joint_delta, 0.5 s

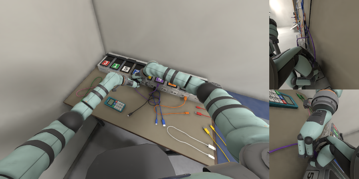R joints 61 39 -57 75 86 -55 -6, 593 -100 779, 7 -5 -100, 51 86 -1, 4, tips 15 28 91, 19 51 92, 6 38 53. L joints 54 7 -34 59 88 -58 -97, 583 -95 781, 62 -36 -70, 51 86 0, 0, tips 18 -32 89, 16 -47 89, 6 -37 57. Torso joints 217. Base. Head -9 46. Camera 152 -12 1329, 57 -10 -82, -15 -99 2

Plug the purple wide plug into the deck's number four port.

R500500500499503499498496t502512494i498489493m500500501 L502498501495501501497512t497513502i498487502m500500503 B500500500
